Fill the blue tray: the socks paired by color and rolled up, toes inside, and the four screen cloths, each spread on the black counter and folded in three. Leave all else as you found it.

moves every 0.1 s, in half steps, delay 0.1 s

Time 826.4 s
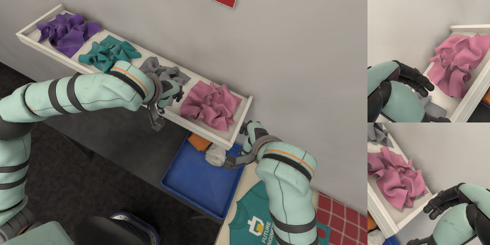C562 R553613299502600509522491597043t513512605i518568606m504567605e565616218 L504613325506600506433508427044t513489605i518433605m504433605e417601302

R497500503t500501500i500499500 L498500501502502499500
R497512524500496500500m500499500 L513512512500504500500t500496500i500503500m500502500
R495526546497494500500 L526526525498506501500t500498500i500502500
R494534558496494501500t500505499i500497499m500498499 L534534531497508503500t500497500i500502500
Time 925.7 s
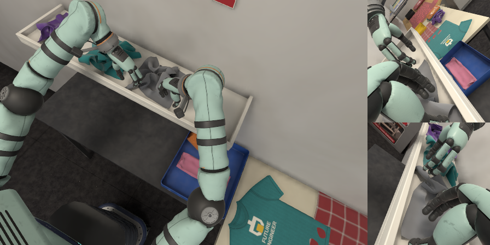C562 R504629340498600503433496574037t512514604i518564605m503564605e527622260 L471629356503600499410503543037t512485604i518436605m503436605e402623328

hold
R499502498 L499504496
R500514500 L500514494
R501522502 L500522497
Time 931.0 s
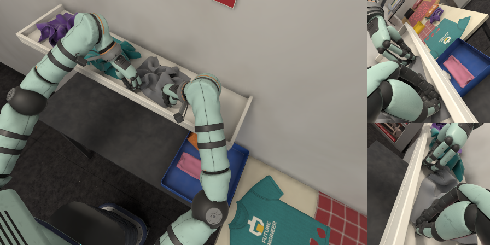C562 R505638341498600503433496574000t513535605i518543606m503543605e530626259 L471637356503600499410503543000t514463602i518452605m503452604e399632333

Rt501506498i499497499m500499499
Rt501514496i498492497m500497498
R497496497t502522491i498487494m501494496
Rt503524491i498486494
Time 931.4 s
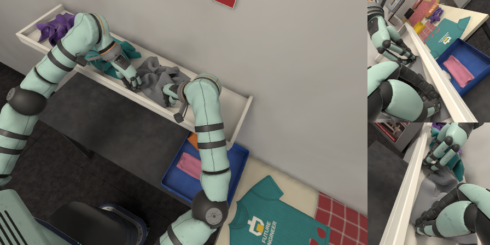C562 R505638341498600503433496574000t512536605i518542605m503541605e530626259 L471637356503600499410503543000t514463602i518452605m503452604e399632333

Rt504524490i499486493m501493496
Ri501486494m500493497
Rt502502499i500501500m499501500
Rt501498499
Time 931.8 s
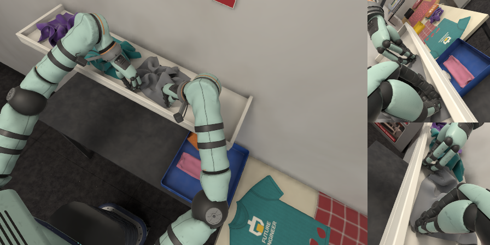C562 R504637341498600503433496574000t511539605i518541605m504541605e530626259 L471637356503600499410503543000t514463602i518452605m503452604e399632333

Rt502499500
R499492496t502502499 L497494497
R499486496t502508497i500497499m500498499 L496486498
R499480496t502508497 L496480498
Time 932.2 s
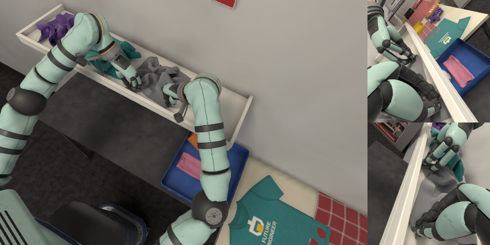C562 R505637341498600503433496574000t511534605i517541605m503542605e530626259 L471637356503600499410503543000t514463602i518452605m503452604e400631333

R499478493 L496478498
R501476492t502511497i499495498m501498499 L494476500500498500500
R502472490t503511496m501497499 L493472498499494498500e511490491
R503468487501500502500 L492468496500492497500e508488494
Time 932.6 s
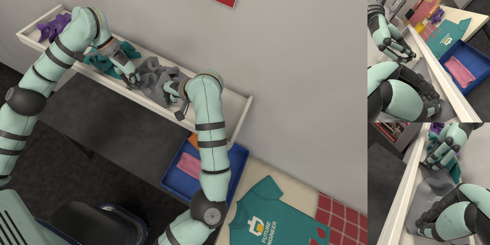C562 R505632340498600503433496574000t511536605i518540605m503541605e528623259 L470632357503600498409504542000t514463602i518452605m503452604e402627331

R503466487t502507498i500498499m500499499 L490468498500490497500e506486495
R501474489501500502500t502508498i500497499m500498499 L493476498
R498488494t503509497i500496499
Rt502508497i500498499
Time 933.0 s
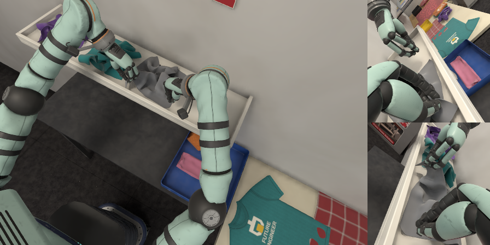C562 R506627338496600504433495574000t511535605i518540605m504541605e528621259 L469627357505600498407505537000t514463602i518452605m503452604e402625330

Rt502506498m500499499 L497498497
Rt502509497i499495498m500497499
Rt503515494i498491496m500495497
hold
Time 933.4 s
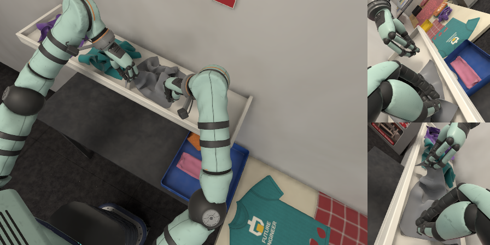C562 R506627339496600504433495574000t511537604i518542605m503542605e527621259 L469627357505600498407505537000t514463602i518452605m503452604e402625330

Rt503512496i499492497m501496498
Rt503512495
Rt503512496
Rt502506498i500496498m500498499
Rt502505498
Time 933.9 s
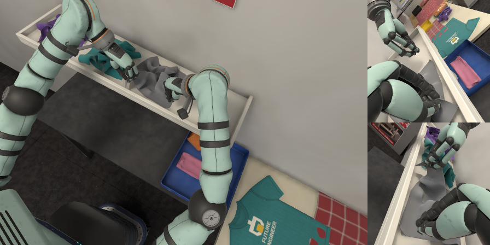C562 R506627339496600504433495574000t511538604i518541605m504542605e527621259 L469627357505600498407505537000t514463602i518452605m503452604e402625330

Rt502506498
Rt503512496i499492497m500496498
Rt503515494i498490496m500495497
Rt503513495i498491497m500496498
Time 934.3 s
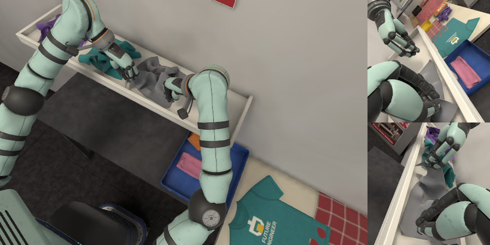C562 R506627339496600504433495574000t511537604i518542605m503542605e527621259 L469627357505600498407505537000t514463602i518452605m503452604e402625330

Rt502508497i499494498m501497499
hold
Rt503505498i500495498m501498498
Rt502503499i500497499m500498499
Rt502504499
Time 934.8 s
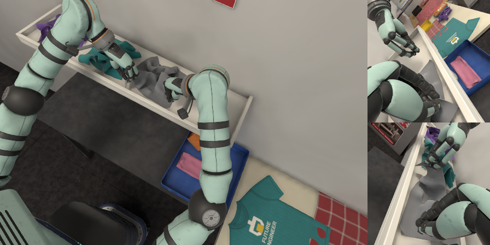C562 R506627339496600504433495574000t511537604i518541605m504542605e527621259 L469627357505600498407505537000t514463602i518452605m503452604e402625330

Rt503509497i499495498m500497499
Rt503507498i499497499
Rt502505498i499497499m500498499
Rt502506498i500496499
hold
Rt503508498i499495498m500497499
Rt503508497i499495498
hold
Rt502507497
Rt503507497m501497498
Rt503510497i499493498
Rt503512496i499492497m501496498
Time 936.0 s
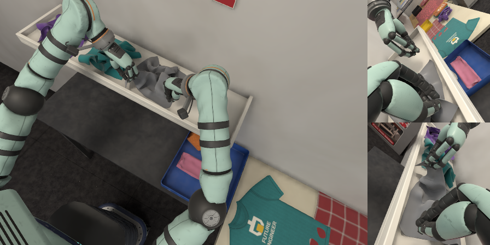C562 R506627339496600504433495574000t511538604i518542605m503542606e527621259 L469627357505600498407505537000t514463602i518452605m503452604e402625330

hold
Rt502503499i500498499m500498499
Rt502501500i500499500m500499499
Rt502500500i499500500
hold
R497498497
